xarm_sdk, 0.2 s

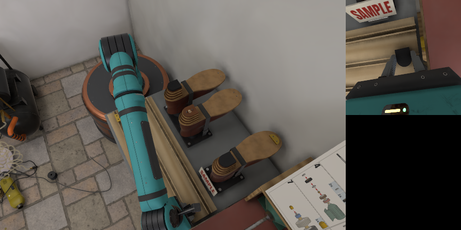R 906 -232 791, 5 45 -89, 99 -12 0, 39. Camera 982 -348 1707, -40 31 -86, 61 79 0
arm.set_servo_cartesian([906.4, -231.9, 790.9, -180.0, -27.1, 83.2])
arm.set_gripper_position(304)

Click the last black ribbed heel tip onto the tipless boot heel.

arm.set_servo_cartesian([906.1, -231.9, 793.9, -180.0, -27.1, 83.2])
arm.set_gripper_position(217)
